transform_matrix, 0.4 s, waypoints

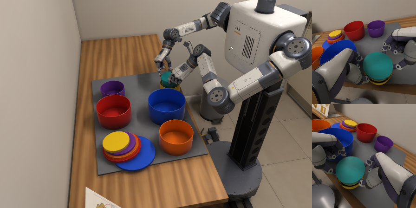R 329 -343 117, -6 41 -91, 100 8 -2, 29, tips 10 17 124, 13 79 125, 6 44 66, -10 42 59, -22 41 54. L 321 -252 116, 2 -37 -93, -99 -12 3, 30, tips 10 -16 124, 13 -78 125, 6 -43 69, -10 -41 61, -21 -40 55. Base. Camera 952 745 935, -35 -68 -64, -89 46 -1
right matrix: -0.066 0.996 -0.056 0.329 0.907 0.083 0.413 -0.343 0.416 -0.024 -0.909 0.117; gripper: 0.029; thumb: 0.010 0.017 0.124; index: 0.013 0.079 0.125; middle: 0.006 0.044 0.066; ring: -0.010 0.042 0.059; little: -0.022 0.041 0.054
left matrix: 0.119 -0.993 0.020 0.321 -0.920 -0.118 -0.374 -0.252 0.374 0.027 -0.927 0.116; gripper: 0.030; thumb: 0.010 -0.016 0.124; index: 0.013 -0.078 0.125; middle: 0.006 -0.043 0.069; ring: -0.010 -0.041 0.061; little: -0.021 -0.040 0.055
base: 0.000 0.000 0.000

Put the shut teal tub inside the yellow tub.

right matrix: -0.147 0.985 -0.089 0.329 0.893 0.171 0.416 -0.346 0.425 -0.018 -0.905 0.089; gripper: 0.014; thumb: 0.015 0.022 0.124; index: 0.015 0.072 0.125; little: -0.021 0.041 0.054
left matrix: 0.039 -0.999 -0.011 0.320 -0.921 -0.031 -0.388 -0.248 0.387 0.025 -0.922 0.091; gripper: 0.015; thumb: 0.015 -0.021 0.124; index: 0.015 -0.073 0.125; little: -0.020 -0.040 0.055
